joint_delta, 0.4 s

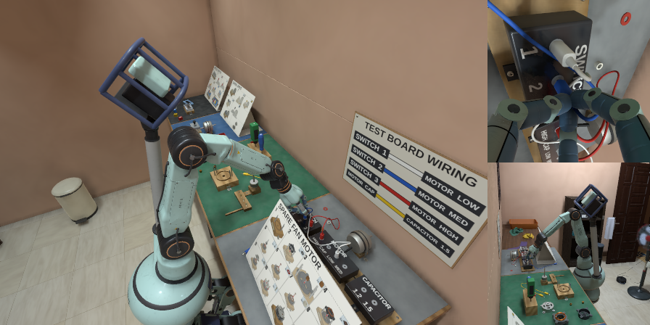R joints -7 2 119 -42 27 67, 482 -7 95, 47 -22 -86, 77 -38 52, 1, tips 0 -5 144, 9 4 146, -9 5 146. Torso joints 157. Base. Camera 101 -639 899, 18 78 -59, 95 -29 -9

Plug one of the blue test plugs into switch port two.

R499517511461481544499t500499501i493497497m506497498
